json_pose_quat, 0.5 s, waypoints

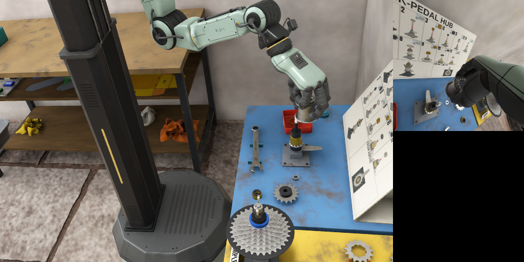R 567 -301 1029, 1 -1 -100, 74 -67 2, 34, tips 20 28 149, 31 81 150, 8 82 150, -14 52 68. Base. Camera 491 -1179 1679, -20 76 -62, 98 14 -14
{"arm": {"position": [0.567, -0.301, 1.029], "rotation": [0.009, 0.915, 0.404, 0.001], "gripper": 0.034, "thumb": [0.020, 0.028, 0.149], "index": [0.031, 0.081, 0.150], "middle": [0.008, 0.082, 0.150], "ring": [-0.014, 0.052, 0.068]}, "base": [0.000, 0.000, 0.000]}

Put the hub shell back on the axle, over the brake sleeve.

{"arm": {"position": [0.545, -0.259, 1.017], "rotation": [0.002, 0.863, 0.504, 0.003], "gripper": 0.019, "thumb": [0.021, 0.043, 0.145], "index": [0.030, 0.075, 0.148], "middle": [0.008, 0.074, 0.148]}}
